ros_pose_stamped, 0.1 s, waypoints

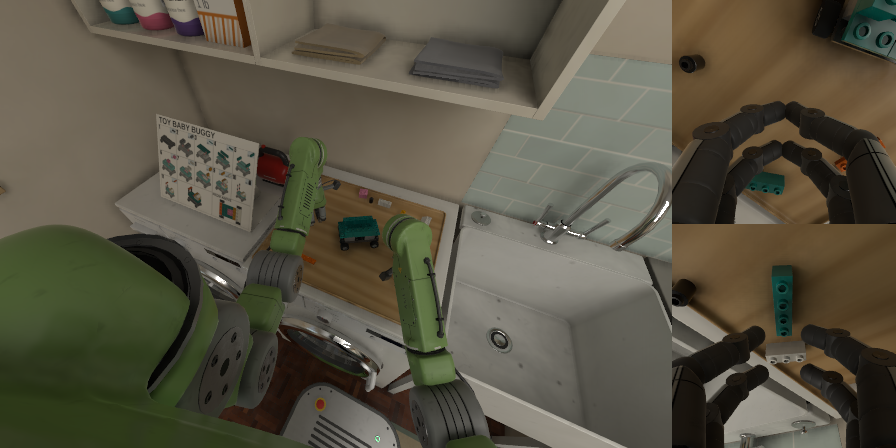R 511 -3 63, 33 -21 -92, 54 84 0, 27, tips 18 -22 147, 18 21 147, -18 21 147, -18 -21 147. L 550 342 67, 0 0 -100, -67 -74 0, 0, tips 18 7 146, 18 -6 147, -18 -7 147, -18 5 146. Base. Camera 103 57 688, 57 26 -77, 43 -90 1
right_pose: {position: {x: 0.5105, y: -0.0025, z: 0.0626}, orientation: {x: 0.277, y: 0.940, z: -0.057, w: 0.192}}
right_gripper: {position: 0.0274}
right_thumb: {thumb_x: 0.0184, thumb_y: -0.0219, thumb_z: 0.1468}
right_index: {index_x: 0.0184, index_y: 0.0215, index_z: 0.1469}
right_middle: {middle_x: -0.0184, middle_y: 0.0215, middle_z: 0.1469}
right_ring: {ring_x: -0.0184, ring_y: -0.0215, ring_z: 0.1469}
left_pose: {position: {x: 0.5505, y: 0.3420, z: 0.0666}, orientation: {x: 0.933, y: -0.359, z: 0.000, w: 0.001}}
left_gripper: {position: 0.0000}
left_thumb: {thumb_x: 0.0185, thumb_y: 0.0068, thumb_z: 0.1465}
left_index: {index_x: 0.0184, index_y: -0.0056, index_z: 0.1465}
left_middle: {middle_x: -0.0184, middle_y: -0.0074, middle_z: 0.1467}
left_ring: {ring_x: -0.0184, ring_y: 0.0051, ring_z: 0.1464}
base: {forward: 0.0000, left: 0.0000, turn_left: 0.000}

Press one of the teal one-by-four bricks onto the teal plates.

right_pose: {position: {x: 0.5098, y: -0.0023, z: 0.0370}, orientation: {x: 0.274, y: 0.941, z: -0.055, w: 0.190}}
right_gripper: {position: 0.0279}
right_thumb: {thumb_x: 0.0184, thumb_y: -0.0222, thumb_z: 0.1469}
right_index: {index_x: 0.0184, index_y: 0.0218, index_z: 0.1470}
right_middle: {middle_x: -0.0184, middle_y: 0.0218, middle_z: 0.1470}
right_ring: {ring_x: -0.0184, ring_y: -0.0218, ring_z: 0.1470}
left_pose: {position: {x: 0.5504, y: 0.3417, z: 0.0666}, orientation: {x: 0.933, y: -0.361, z: 0.000, w: -0.001}}
left_thumb: {thumb_x: 0.0185, thumb_y: 0.0035, thumb_z: 0.1450}
left_index: {index_x: 0.0184, index_y: -0.0005, index_z: 0.1443}
left_middle: {middle_x: -0.0184, middle_y: -0.0029, middle_z: 0.1448}
left_ring: {ring_x: -0.0184, ring_y: -0.0011, ring_z: 0.1445}
base: {forward: 0.0000, left: 0.0003, turn_left: 0.000}
